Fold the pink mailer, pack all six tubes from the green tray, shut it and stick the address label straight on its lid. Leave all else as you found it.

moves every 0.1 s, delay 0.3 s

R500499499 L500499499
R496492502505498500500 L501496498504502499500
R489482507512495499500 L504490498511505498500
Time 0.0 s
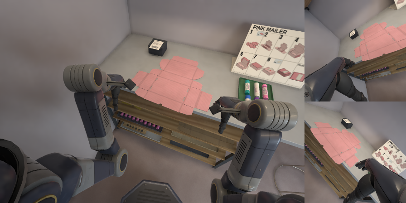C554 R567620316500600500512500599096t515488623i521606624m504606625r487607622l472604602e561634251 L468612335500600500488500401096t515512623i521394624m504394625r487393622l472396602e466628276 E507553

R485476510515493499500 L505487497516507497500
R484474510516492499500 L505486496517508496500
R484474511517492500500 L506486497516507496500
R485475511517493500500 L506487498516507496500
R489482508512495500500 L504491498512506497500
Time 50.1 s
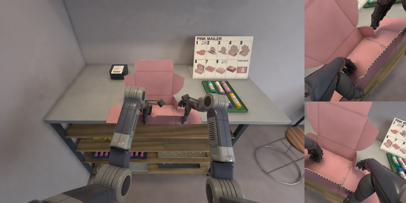C543 R539636373466594503500496600096t515488623i521605624m504606625r487607622l472604602e557629279 L493642370497599487475486404060t515494624i521418625m504420625r488424622l472422609e471621284 E500542

Ri500499500
R499500500
Ri500496502
Ri500495502
Ri500494502
Ri500495501
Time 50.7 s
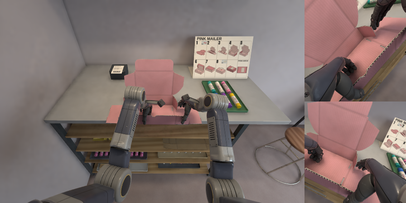C543 R539636373466594503500497600096t516488623i521605624m504606625r487607622l472604602e557629279 L493642370497599487475487404060t515494624i521418625m504420625r488424622l472422609e471621284 E500542

hold
hold
hold
Ri500499500
Ri500498500
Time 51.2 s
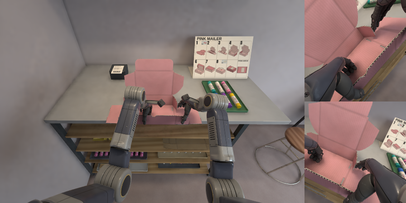C543 R539636373466594503500497600096t516488623i521599626m504606625r487607622l472604602e557629279 L493642370497599487475487404060t515494624i521418625m504420625r488424622l472422609e471621284 E500542

Ri500498501
Ri500497501
R499500501500500502500t499514502i500491501m500493500r500492500l500495503
R499499505499500505500t499519502i500491499m500488500r500488500l500492504
R499498507499500506500m500488500r500488500
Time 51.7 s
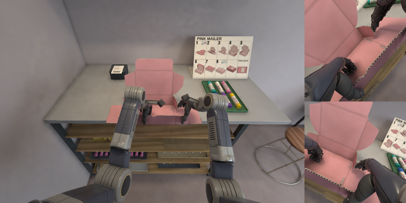C543 R539636373466594503500497600096t516488623i521598626m504606625r487607622l472604602e557629279 L493642370497599487475487404060t515494624i521418625m504420625r488424622l472422609e471621284 E500542

R499498508499500507500t500499500i501494499m500488500r500488500l500493503
R499498509499500508500i501490500m500488500r500488500l500492503
R498499509499500507500i500490500m500488500r500488500l500487503
R495500508499500507500i500496500m500489500r500490500
R492499507499500508500i500497500m500495500r500495500
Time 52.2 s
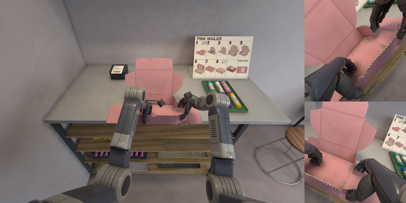C543 R538636375458591502500498600075t514501624i521588626m504593625r488593622l472596606e558628281 L493642370497599487475486404059t515493624i521418625m504420625r488424622l472422609e471621284 E500542

R489499506500500508500t502509502i500497500m500499500r500493500l500493500
R486500506500500508500t504528502i500488498m500497499
R484500505500500508500t506543499i500481496m500492498
R483501504500500507500t506536498i500485497r500502500l500502500
R483501502500500507500t505528492m500492498
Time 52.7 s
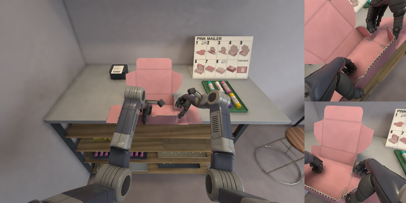C543 R536635380445584500500500600070t510494623i521578626m504579625r488579622l472582609e557626284 L493642370497599487475486404059t515493624i521418625m504420625r488424622l472422609e471621284 E500542

R483501500500500506500t503517493i500500501m500496500
R483501499500501506500t501503499i500506502m500500501
R483501499500500506500t499488503i500510502m500505501
R486500500500500504500t499478506i500513502m500507502
R493500500500500502500t499481504
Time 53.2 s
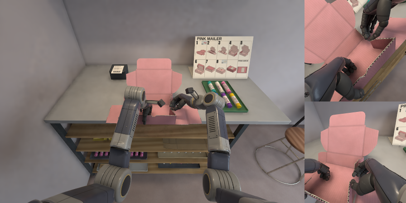C543 R527635381434575500499500600009t516541619i521560622m504569623r488578622l473580609e555626284 L493642370497599487475487404060t515494624i521418625m504420625r488424622l472422609e471621284 E500542

Rm500503501
hold
R501500499
Rt499497500i500501500m500501500
Rt499497500
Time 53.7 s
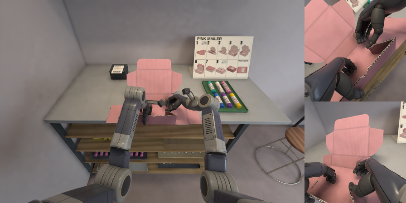C543 R521635381429571500499500600035t517525623i521574625m504576625r488578622l473580609e554626283 L494642370497599487475487404060t515494624i521417625m504420625r488424622l472422609e471621284 E500542

R501500500t499496500i500502500
R511497498500503500500
R523494497500506500500m500501500
R529494497500508500500t500498501m500501500
R531495497499508500500
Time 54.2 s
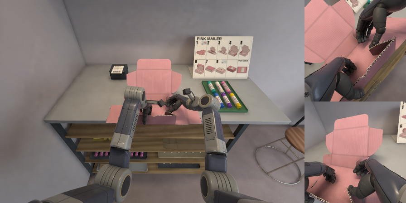C543 R522635381429571500500500600041t515520624i521576625m504576625r488578622l473580609e554627283 L493642370497599487475487404060t515494624i521418625m504420625r488424622l472422609e471621284 E500542

R530496494499508500500
R529495490499509502500
R525495479498511505500t500498500i500502500m500501500
R521497469497513508500
R517499464496513510500
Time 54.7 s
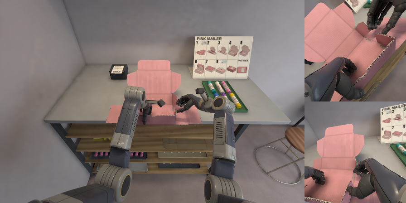C543 R538631379430570510514500599044t515518625i521576625m504577625r488578622l473580609e556629279 L493642370497599487475487404060t515494624i521418625m504420625r488424622l472422609e471621284 E500542

R514500464496512511500
R513501464496512511500
R513500463496512511500
R513500463496512511500
R512500465497512510500
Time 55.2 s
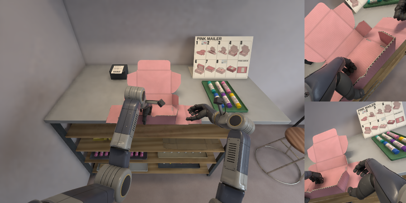C543 R548629362423559525537510592047t514516625i521578625m504578625r488578622l473580609e555636264 L493642370497599487475487404060t515494624i521418625m504420625r488424622l472422609e471621284 E500542

R507500478498507507500
R502500492499502503500
hold
hold
hold
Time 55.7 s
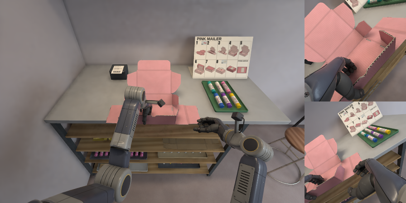C543 R554629347420547537551522583047t514516625i521578625m504578625r488578622l473580609e553640245 L493642370497599487475487404060t515494624i521417625m504420625r488424622l472422609e471621285 E500542

Rt507493500i500506500m500506500r500507500l500505500
Rt517477499i500513500m500518501r500518500l502509498
Rt516475499i500508501m500519501r500518500l501514496
Rt515472494i500505501m500519500r500514499l500513496
Rt516476489i500503501m500513499r500509500
Rt516478486i500504500r500507500l500505499
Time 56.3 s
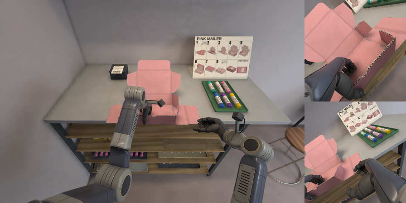C543 R554629347420547537551523583061t521508625i521584625m504585626r487585622l473585609e553640245 L493642370497599487475487404060t515494624i521418625m504420625r488424622l472422609e471621285 E500542

Rt514485489i500505500r500506500l499504498
Rt513493492i500505500r500505500l499505497
Rt514498493i500504500m500501500l499505497
Rt516497491i500505500l500502499
Rt516498490i500505499l500499501
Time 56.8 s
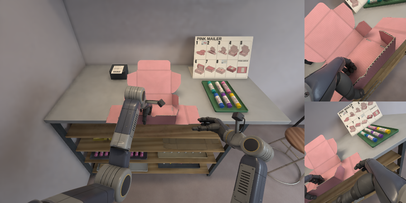C543 R554629347420547537551523583096t547471612i521592626m504606625r487603622l473599605e553640245 L493642370497599487475487404060t515494624i521418625m504420625r488424622l472422609e471621285 E500542

Rt515500491i500506499l500499501
R499501500t515499488i500506498l500501500
R498507499502502502500t516501488
R497514497505503505500t515502488l500501499
R496517496506504507500t513502488
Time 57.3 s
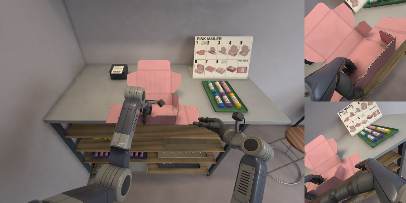C543 R554629347420547537551523583096t571472602i521599626m504606625r487607622l472603603e553640245 L493642370497599487475487404060t515494624i521418625m504420625r488424622l472422609e471621285 E500542

R496517497506505507500t513500484
R496516497506505506500t513501482
R496516497506504506500t512503482
R496516497506504507500t511505484
R496517497506504507500t508505487
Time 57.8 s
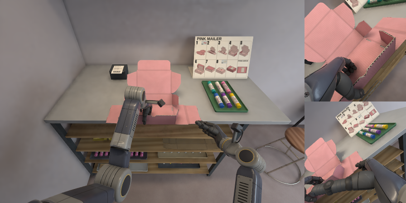C543 R553636346418536545554521582096t595480585i521604625m504606625r487607622l473601604e552640234 L493642370497599487475487404060t515494624i521418625m504420625r488424622l472422609e471621285 E500542

R496517497505504506500t507505489
R496517497505505506500t507506486
R496517497506505507500t506505487
R497515497506504506500t506506484
R498509498503503504500t505507483
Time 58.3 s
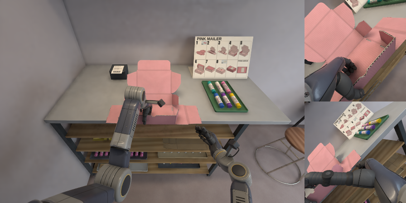C543 R551644345419521554558519580096t611487562i521604625m504606625r487607622l473601604e551638223 L493642370497599487475487404060t515494624i521418625m504420625r488424622l472422609e471621285 E500542

Rt504507482
R499500500500500500500
hold
R499499502
R498499511
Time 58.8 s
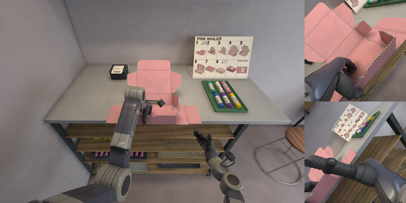C543 R550650344421510560561518577092t621499538i521604625m504606625r487607622l472604602e551637219 L493642370497599487475487404060t515494624i521418625m504420625r488424622l472422609e471621285 E500542

R496497520
R495491521
R496485515
R497480508
R496476503500499500500i501503499
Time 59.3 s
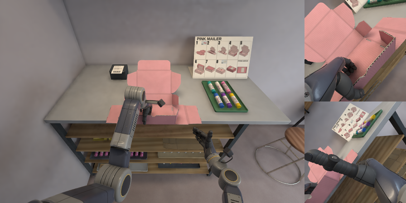C543 R549649349421510560561518577090t622501531i521604625m504606625r487607622l471603603e552638223 L493642370497599487475487404060t515494624i521418625m504420625r488424622l472422609e471621285 E500542

R494474502500497500500i502504499
R493474504500496500500i504505498
R490476506500495499500i505503499
R487479508500495499500i506501500
R482484510500494500500i505499501
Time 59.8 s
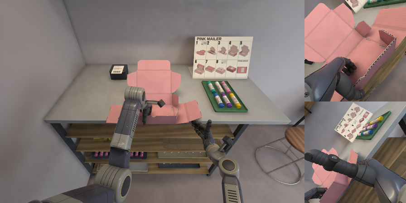C543 R547639353420510559559519578091t622501531i520607624m504606625r487607622l471603603e552639228 L493642370497599487476487404063t516496624i520415625m504420625r488424622l472422609e471621285 E500542

R479491512499493500500i502495502
R478496514498493500500i497492503
R479498516498495500500i493490503
R482499520497497500500i491491502
R486500524495499500500i492494501
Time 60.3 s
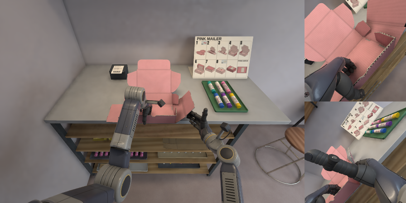C543 R539629358414511550551520584092t622501531i525608623m504606625r487607622l471603603e553640236 L493642370497599487476487404062t516494624i520414625m504420625r488424622l472422609e471621285 E500542

R491497528490500500500i495501499
R495494531485501500500i502508498
R498493533483502500500i509512497
R499493533483502500500i511510497
R500496532486502500500i511504498
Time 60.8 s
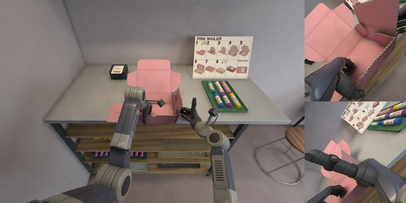C543 R531628370412515544547529584087t622501531i514599626m503607625r487607622l471603603e553639251 L493642370497599487476487404062t516494624i520414625m504420625r488424622l472422609e471621285 E500542

R499500532490502500500i509499500m501499500
R499505531495502499500i503496502
R498509530i496495502
R497510528500502500500i490496501
R495509525500503500500i493499500
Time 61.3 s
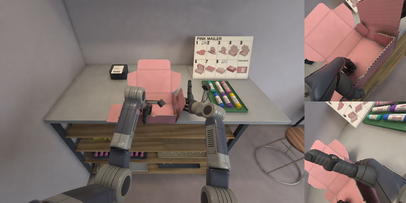C543 R531627388413526542549551571092t622501531i528609623m504607625r487607622l471603603e553631275 L493642370497599487476487404062t516494624i520414625m504420625r488424622l472422609e471621284 E500542

R490506515i497501499
R485502505501503499500i500503499l501502499
R483502499502503499500t500501498i500501500l497502499
R484501495504502500500t500502495l494502499
R490500490510502500500i501500500
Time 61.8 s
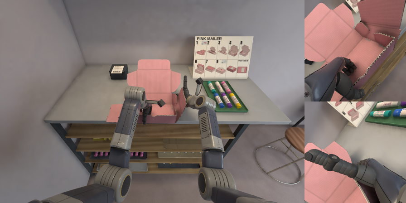C543 R528631401414527544552551568089t622501531i521604625m505606625r487607622l471603603e551625285 L493642370497599487476487404062t516494624i520414625m504420625r488424622l472422609e471621284 E500542

R495498485514502499500t500502496i501498501l494500501
R497495482511501499500t500503496i501495502l494498501
R497493483507500499500t500501499i500493502l498498501
R497495485508500499500t500499502i500492503l505500500
R497499485510501499500t500497505i499492502r501497500l507501500
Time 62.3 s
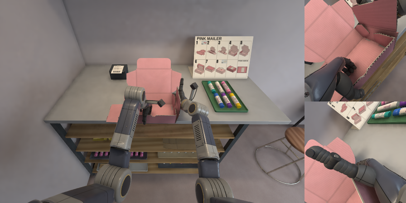C543 R523630399417522552556541572089t622503526i521608623m505606625r487607622l467604602e549630277 L493642370497599487476487404061t515494624i520414625m504420625r488424622l472422609e471621284 E500542

R498502484512501499500t500496507i499493502r501495501l506501499
R498503485512500498500i498492502r501494501
R497502490507500499500i498492502
R496500495503500500500r500498501l498502499
Rr500501501l494504498 L499509497
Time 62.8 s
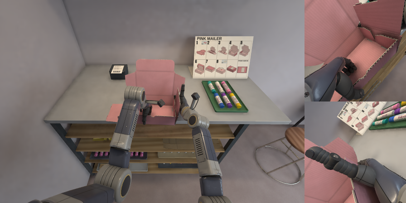C543 R524629391419515556558527577088t622502529i521605624m505606625r488607621l470603603e550635266 L493642370497599487475486404059t515494624i521419625m504420625r488424622l472422609e471621284 E500542

R496500498i499492503r499504500l493505497
Rr499506499
Ri500492503r499503499l503501500
Ri501492503r500500499l506500500 L499511497
Ri502491503r500498500l506499501 L499512497
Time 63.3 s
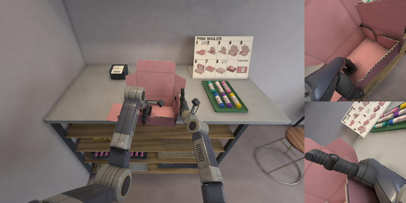C543 R524629389419511557559521578088t622502533i520604624m505606625r488606622l466605602e551636263 L493642370497599486475486404058t515494624i521421625m504421625r488424622l472422609e471621284 E500542

R495500495500502500500i502492502l504499501
R495500493500504500500i502494502 L499512496
R495500492500505500500i500495502
R497500493500505500500i498494502
R497500495500503499500i496491502r501498500l501502499
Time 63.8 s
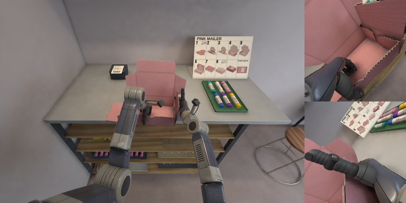C543 R524629389420511559560521577089t622502533i522604625m505606625r487608621l471605602e550636262 L493642370497599487475487404058t515495624i521422624m504422624r488424622l472422609e471621284 E500542

Ri495492502r501497500l501502499
R497500497i495492502
Ri496492502r501496501
Rt500499499i498494502r501497501
R497502497500500499500i500497501r500499500l501500500
